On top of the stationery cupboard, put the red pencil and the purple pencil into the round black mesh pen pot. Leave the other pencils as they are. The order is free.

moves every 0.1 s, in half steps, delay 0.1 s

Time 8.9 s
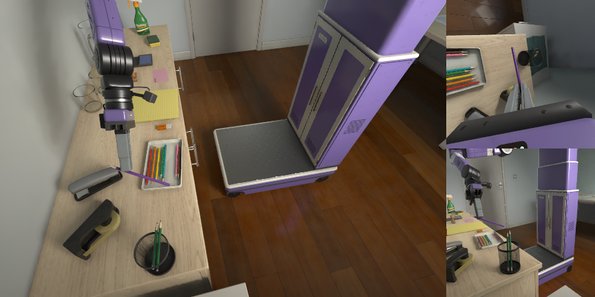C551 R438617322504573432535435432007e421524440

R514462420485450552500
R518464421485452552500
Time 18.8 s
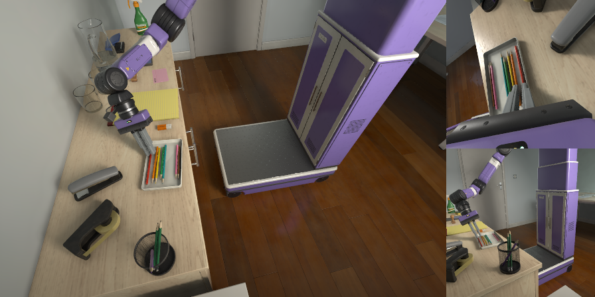C551 R435658370532586461405531490009e449586473

R519494503
R512492503499500509500
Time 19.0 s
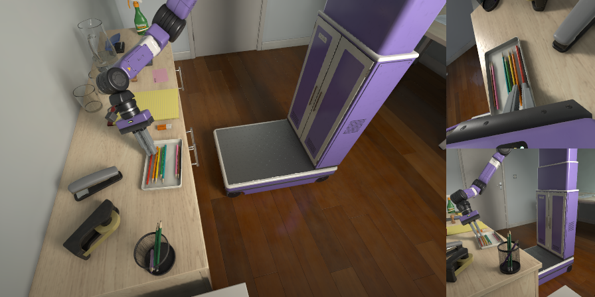C551 R437658370532586461405531491009e449587474

R501492502499500518500
R494496500498500525500
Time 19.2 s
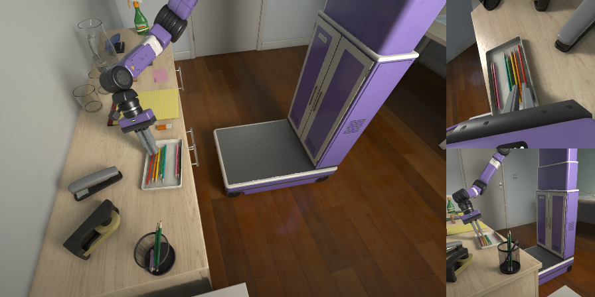C551 R437657370526588461403524490009e451588476

R491498499497500529500e525518518
R493500499498500531500e527518517
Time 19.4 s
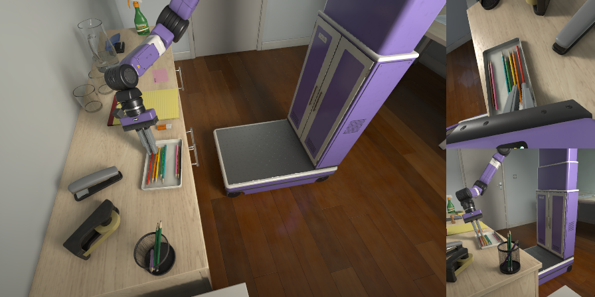C551 R436657370517590459401514490009e453590478

R494500500497500529500
R496498500
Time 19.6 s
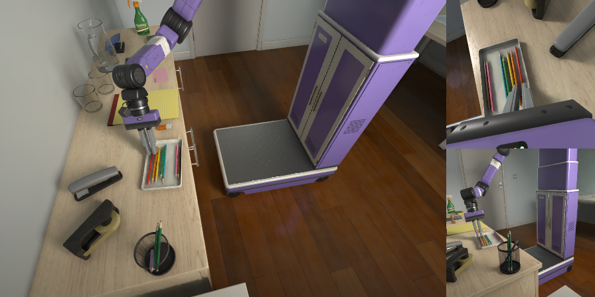C551 R435657370506591459401502490009e456591480

R498496501500500504500
hold
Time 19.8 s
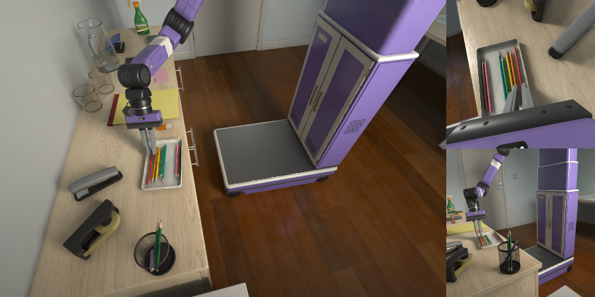C551 R435657370505591458401500490009e456591480

hold
R501502502500504500500
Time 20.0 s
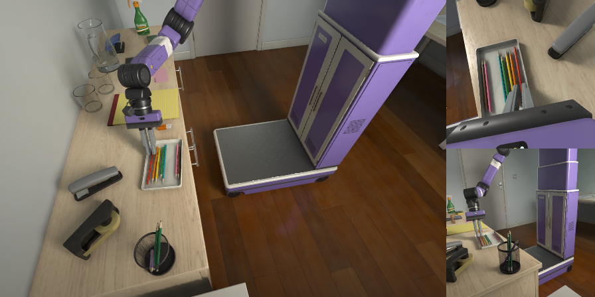C551 R435657370504591458401500490009e456591480

R500506500498508501500
R500506500
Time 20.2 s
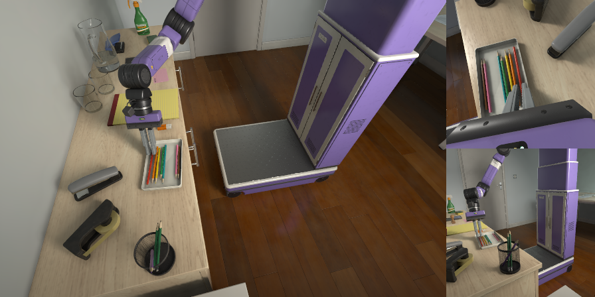C551 R435658370503591458400500493009e457592481

R501504502
R501502502
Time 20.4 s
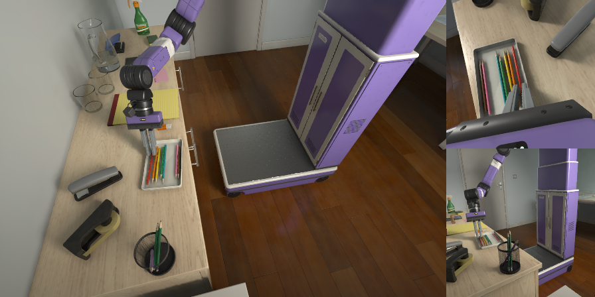C551 R435659370503590457400500494009e458593481

R503502501500500500508
R504502500
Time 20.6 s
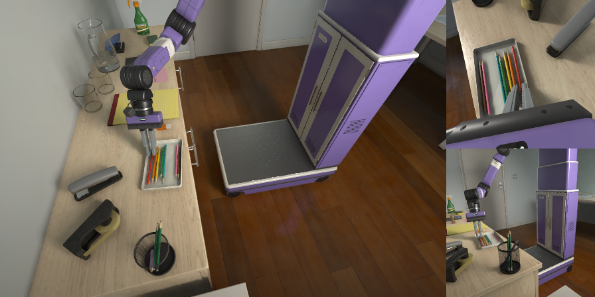C551 R435659370503590457400500494014e458593481

R507502501
hold
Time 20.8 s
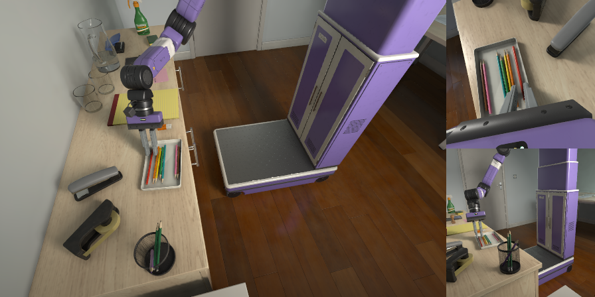C551 R435659370503590457400500494017e458593481

hold
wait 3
R503496501
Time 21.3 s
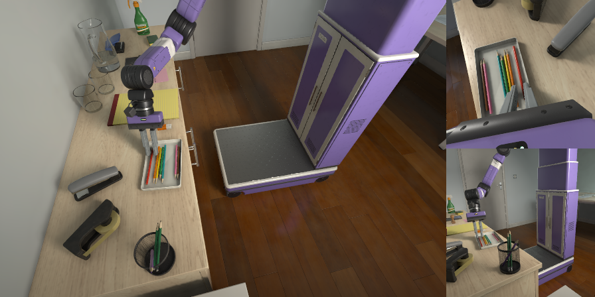C551 R435659370503590457400500494017e458593481

R503492501503500501494
hold
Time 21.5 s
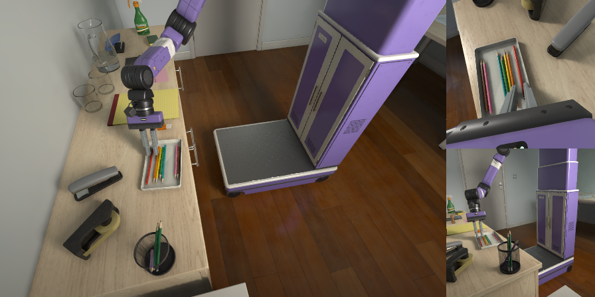C551 R436659370503591458400500494017e458593481

R500494500
hold
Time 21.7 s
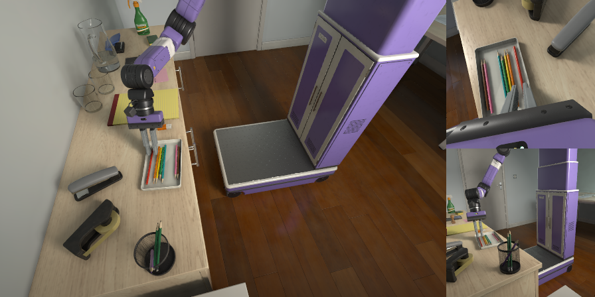C551 R436658370502591458400500494011e457593481

hold
R497496499
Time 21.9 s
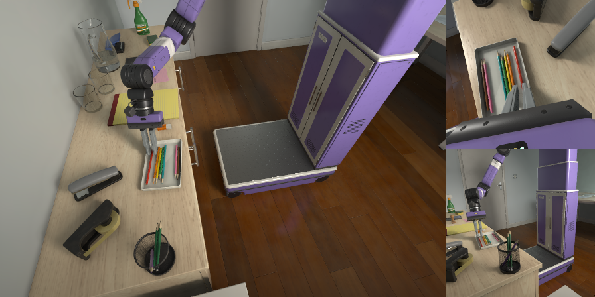C551 R435658370502591458400500494011e457592481

R493496499
R494500500
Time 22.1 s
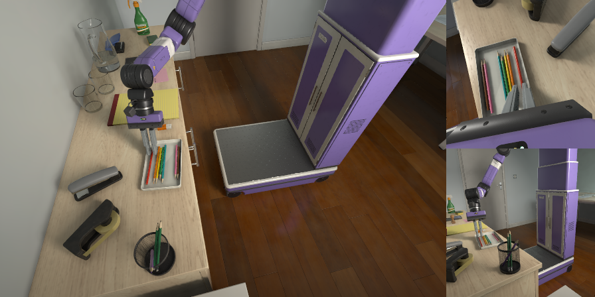C551 R435658370502591458400500494011e457592480

R498502501
R501506502
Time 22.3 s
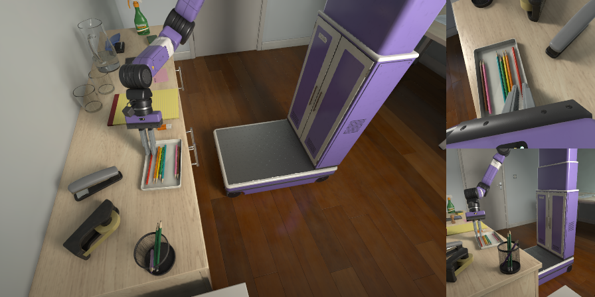C551 R434658370502591458400500494011e457592480

R501508502
R501506502
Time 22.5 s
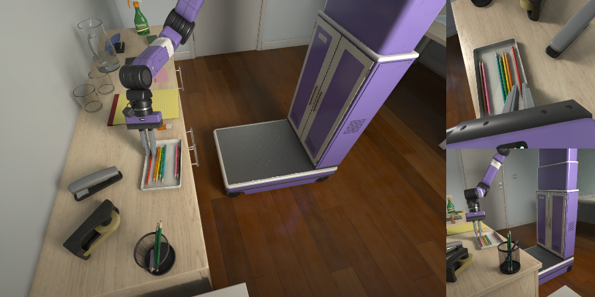C551 R434659370502591458400500494011e457592480

R500502500
R500500500
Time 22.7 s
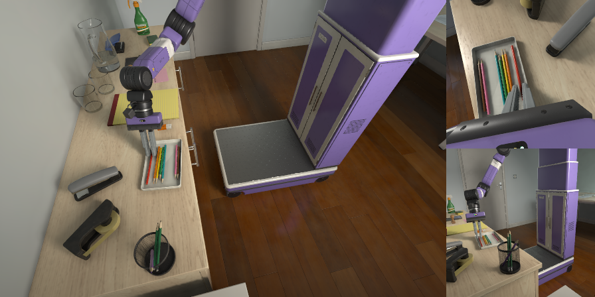C551 R434660370502591458400500494011e457592480

hold
R501498502500500500489
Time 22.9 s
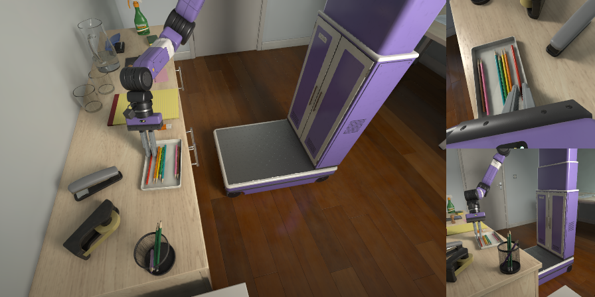C551 R434660370502591458400500494011e457592480

hold
hold
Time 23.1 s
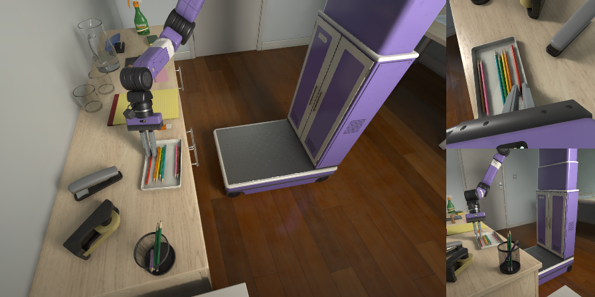C551 R434660370502591458400500494007e457592480

hold
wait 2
R502478499499498503500
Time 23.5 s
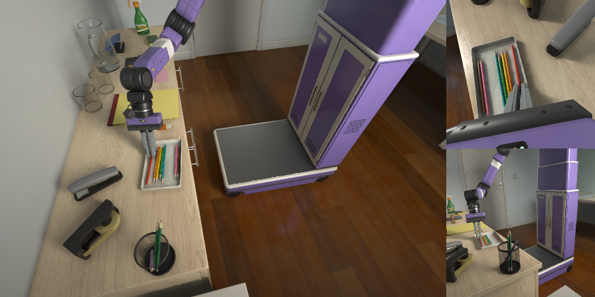C551 R434660370502591458400500494007e457592480

R501454497498492505500
R500426494496476517500
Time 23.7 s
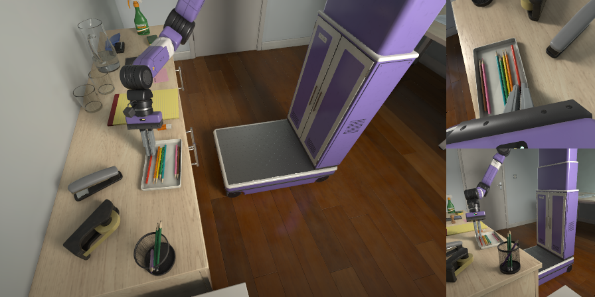C551 R434656370501591458400497491007e456592481

R501406487495460530500
R503398477496452536500e451462501
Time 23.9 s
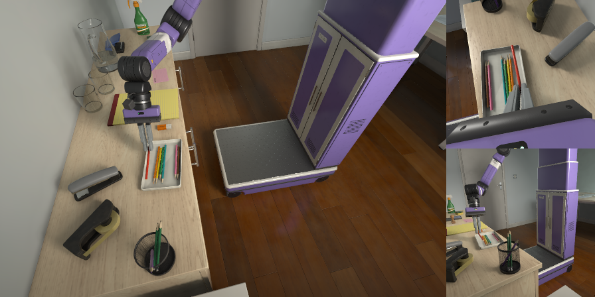C551 R434646368498590456404486477007e451588482

R504400468497452538500
R504402459497452538500
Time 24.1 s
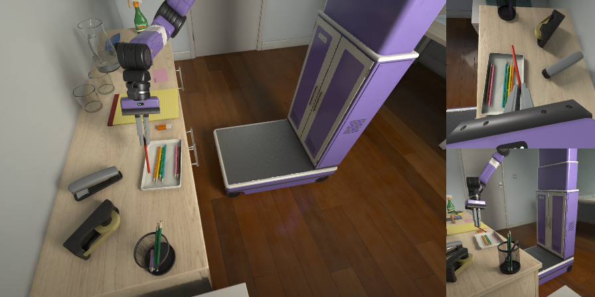C551 R435635365493588454412472460007e445583481

R508404451497452540500
R510410441499452539500
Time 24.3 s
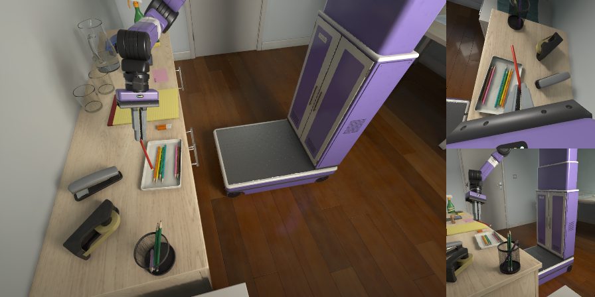C551 R435625360488587451426460446007e439577477

R509416435502454540500
R512420430503454542500
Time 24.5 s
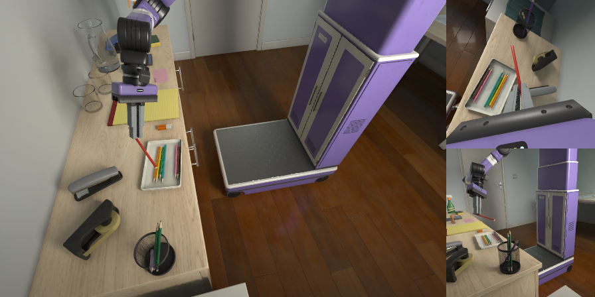C551 R436616353484585450444450434007e432569470

R512426425503456542500
R513434418505456542500
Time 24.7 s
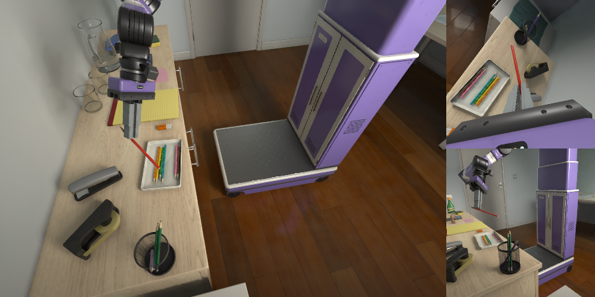C551 R438608344479583448465444425007e428561461

R515440413507456543500e485430409
R516446411508458544500
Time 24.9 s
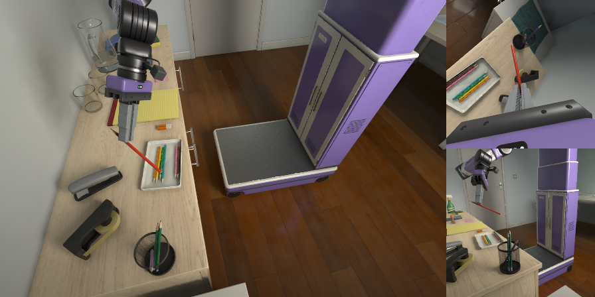C551 R439601335475580446487442419007e426553451

R516454409508458544500
R516462404510458544500
